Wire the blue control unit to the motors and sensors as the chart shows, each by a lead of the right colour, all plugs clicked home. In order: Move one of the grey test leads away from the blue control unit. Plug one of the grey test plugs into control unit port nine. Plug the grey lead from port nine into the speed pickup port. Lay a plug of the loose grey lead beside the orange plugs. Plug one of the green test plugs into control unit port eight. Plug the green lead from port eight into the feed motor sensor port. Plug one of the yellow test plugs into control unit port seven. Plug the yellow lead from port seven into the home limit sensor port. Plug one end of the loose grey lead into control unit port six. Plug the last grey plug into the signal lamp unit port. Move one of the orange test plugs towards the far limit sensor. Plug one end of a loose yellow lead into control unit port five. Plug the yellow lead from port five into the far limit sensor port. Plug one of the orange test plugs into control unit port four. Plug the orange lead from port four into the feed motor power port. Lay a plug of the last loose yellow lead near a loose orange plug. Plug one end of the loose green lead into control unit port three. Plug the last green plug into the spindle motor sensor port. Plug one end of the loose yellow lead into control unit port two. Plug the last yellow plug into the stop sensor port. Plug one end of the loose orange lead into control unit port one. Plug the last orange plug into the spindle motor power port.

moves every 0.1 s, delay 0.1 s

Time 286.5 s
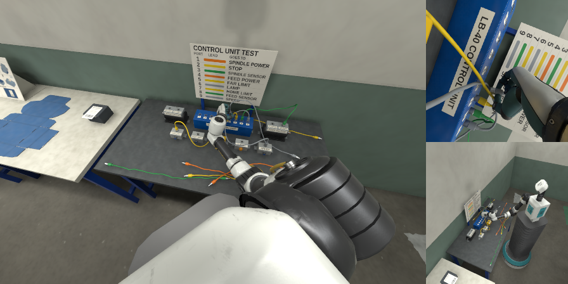C556 R531649408579537548447503585002t514535605i518558608m507545562r490543556l478542551e537626292 E467555

R501506500511499505500
R500506500511499505500
R500505500507499503500
R500502500503499501500
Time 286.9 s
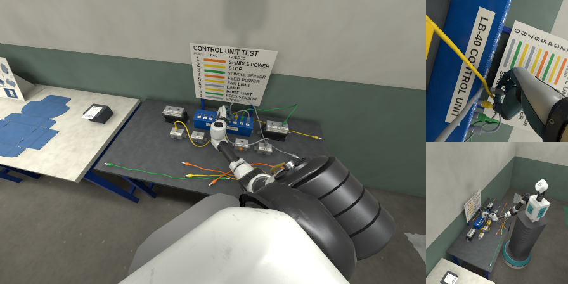C556 R531651409577535554446489584002t513535605i518558608m507545562r490543556l478542551e540626292 E467555

hold
hold
hold
R501499500500500501500
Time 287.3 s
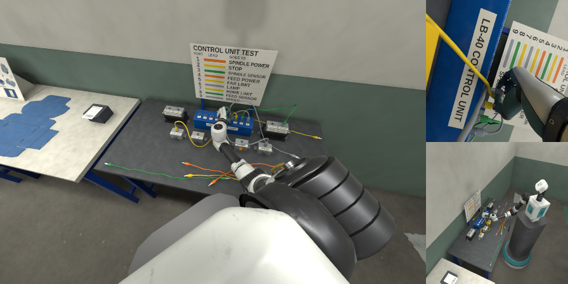C556 R531652409576534555446486583002t513535605i518558608m507545562r490543556l478542551e540626291 E467555

R501500500
R500501500
R500503500
R500503500
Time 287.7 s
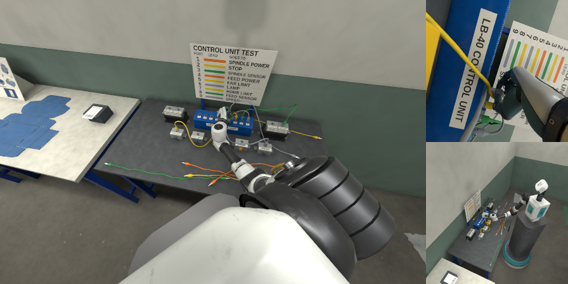C556 R531652409576535555446486583002t513535605i518558608m507545562r490543556l478542551e540626292 E467555

R500503499
hold
hold
hold
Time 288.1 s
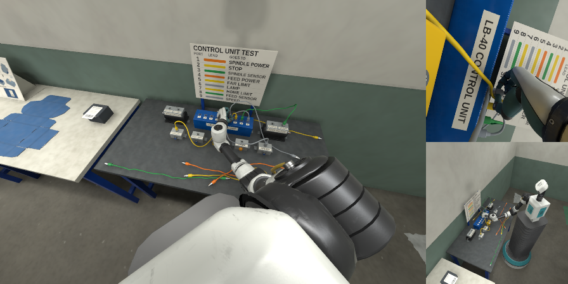C556 R531653409576535556446485583002t513535605i518558608m507545562r490543556l478542551e540626292 E467555

R501502498501500499500
R501504497502500498500
R501507497502500498500
R501509497502501500500
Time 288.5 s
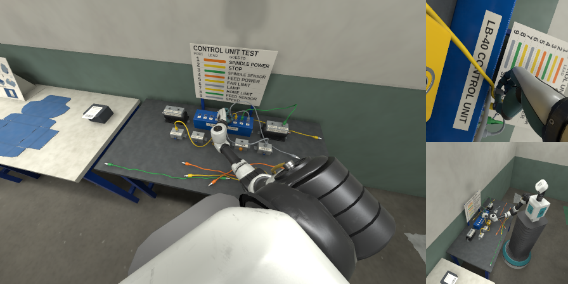C556 R531654409576532556445485582002t513536605i518558608m507545562r490543556l478542551e541626292 E467555

R502511498502501501500
R502514498502500502500
R502517498501500502500
R502519497500500501500
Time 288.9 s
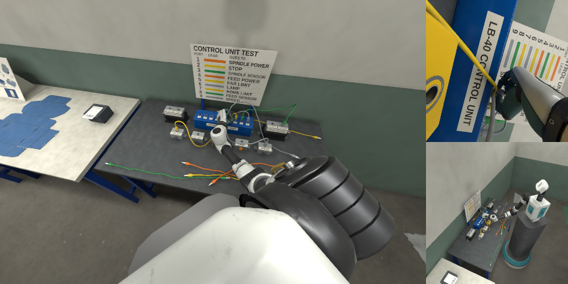C555 R531656410575531558446479582001t510536604i518559608m507545562r490543556l478542551e541626294 E467555

R502517498
hold
R502510498
R502506498497500498500
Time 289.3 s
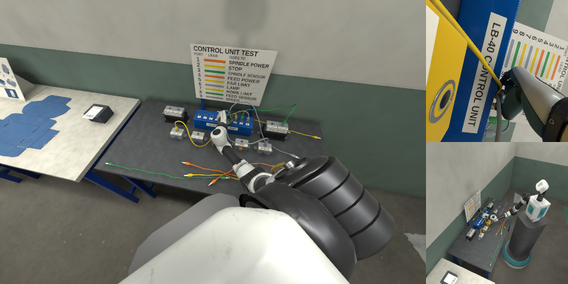C555 R531657410575532558446478581000t510537604i518559608m507545562r490543556l478542551e541625294 E467555

R501503498496500497500
R501500498496500497500
R501499498497500497500
R501498499498501497500
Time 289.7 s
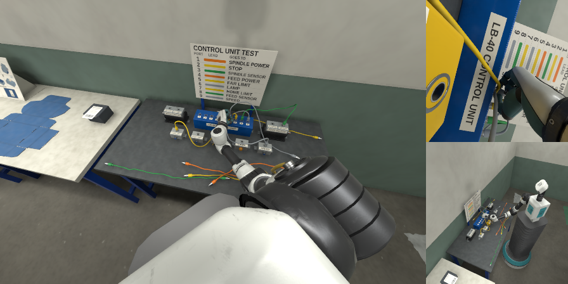C556 R531656409576532557445483582001t512536605i518558608m507545562r490543556l478542551e541626292 E467555

hold
hold
R501498499500500500500i505477484
R500498499t507516491i504483489m500499503r500499502l500499501
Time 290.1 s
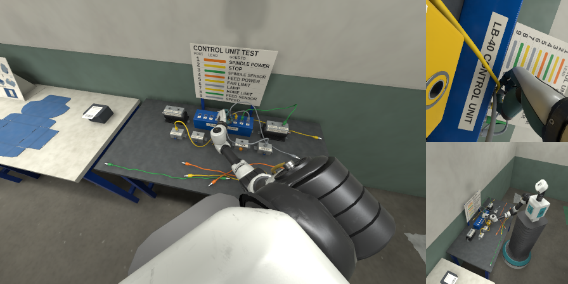C556 R531656409576532556446485583001t512536605i518558608m507545562r490543556l478542551e540626292 E467555

R497496496t506502498i501497496m500499506r500499504l501498505
R492493493t505495501i499505499m500498508r500497507
R486489489t503482502i498518499m500500506r500498507
R482486486t501475508i496532511m500500506l500500502
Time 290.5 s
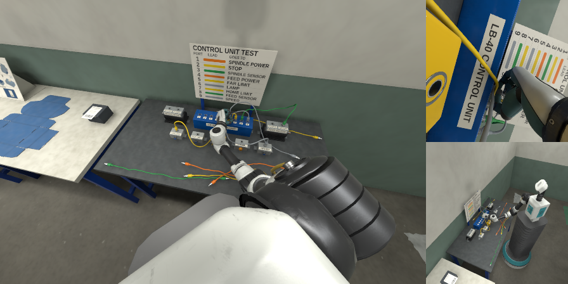C556 R528654407576532556446485582010t514530606i517566607m507544570r490540563l479540556e538627289 E467555

R484482487t502467512i498522512
R488475491t501474510i500508508r500500502l500500502
R493466495t498493506i500499503
R498461498t497506502
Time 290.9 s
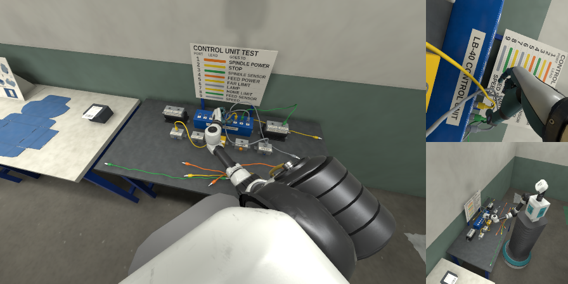C556 R523647403576532556446485583053t516498618i515587619m507544574r490540565l478540557e537628287 E467555

R499458499t499509501l500499501
R499457499t501505500
R499455499
R499456499t501503496i500495493l501500501
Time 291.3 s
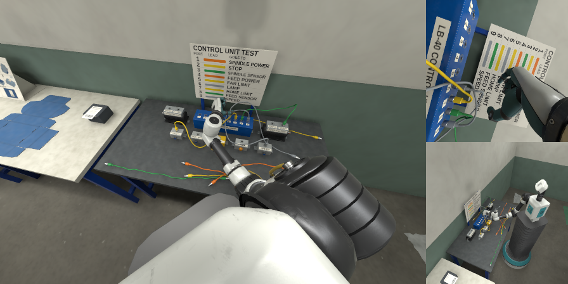C556 R523629403576532556446485582044t514507620i515587621m507544574r490540566l478539559e535628286 E467555

R499461499t502512487i502488487
R499468499i502489489
R499481499t501509491i501491494
R499492499t501507497i501494499
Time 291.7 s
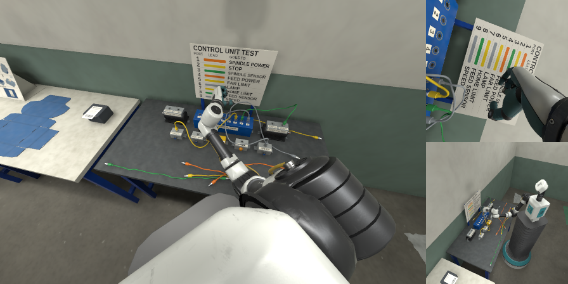C556 R523615403576532556446485582026t516518608i517575608m507544574r490540566l479539559e533627290 E467555

Rt500504499i500495500
Rt500502500i500496500
Ri500497500
Rt500503500 B499499501
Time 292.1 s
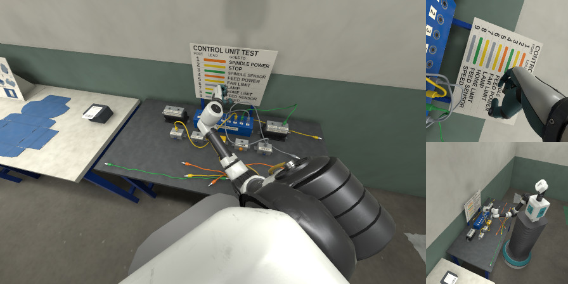C556 R523614403576532556446485583018t517523606i517568608m507544574r490540566l479539559e533626290 E467555

Rt501504500 B495496504
Rt500502499i500497499 B489492509
Rt500501500i500499500 B483487514
Rt500502499i500497499r500500499 B477481519
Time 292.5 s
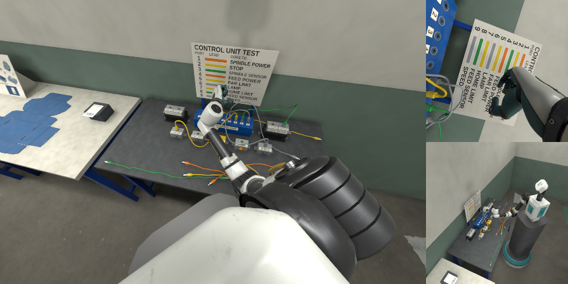C556 R524614403576532556446485583014t517526606i517566607m507544574r490540566l479539559e535626289 E467555

Rt501501500i500501500r499500500 B471477523
B467474527
Rt500499501 B465472529
B463470531
